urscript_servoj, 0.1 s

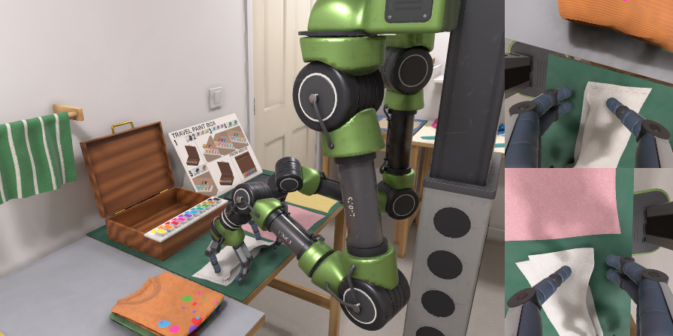R joints -44 -10 124 -28 -85 -138, 370 -17 33, 0 0 -100, -100 6 0, 50, tips 0 -34 145, 12 33 147, -12 33 146. L joints -14 -22 134 -15 -74 -158, 372 177 33, 0 0 -100, 99 15 0, 50, tips 0 34 145, 12 -33 147, -12 -32 147. Torso joints 585. Base. Camera -167 873 640, 52 -78 -34, -84 -54 -2
servoj([-0.7607, -0.1715, 2.1633, -0.4908, -1.4822, -2.4098]) # right
rq_move(154) # right
set_thumb([0.000, -0.034, 0.145]) # right
set_index([0.012, 0.033, 0.147]) # right
set_middle([-0.012, 0.033, 0.146]) # right
servoj([-0.2471, -0.3801, 2.3304, -0.2666, -1.2996, -2.7551]) # left
rq_move(154) # left
set_thumb([0.000, 0.034, 0.145]) # left
set_index([0.012, -0.033, 0.147]) # left
set_middle([-0.012, -0.032, 0.147]) # left
set_torso([0.585])
set_base([0.000, 0.000, 0.0000])

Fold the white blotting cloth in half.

servoj([-0.7604, -0.1542, 2.2076, -0.4890, -1.5370, -2.4399]) # right
rq_move(152) # right
set_index([0.012, 0.034, 0.147]) # right
servoj([-0.2500, -0.3589, 2.3753, -0.2641, -1.3648, -2.7713]) # left
rq_move(153) # left
set_thumb([0.000, 0.035, 0.145]) # left
set_middle([-0.012, -0.033, 0.146]) # left
set_base([0.000, 0.000, -0.0001])
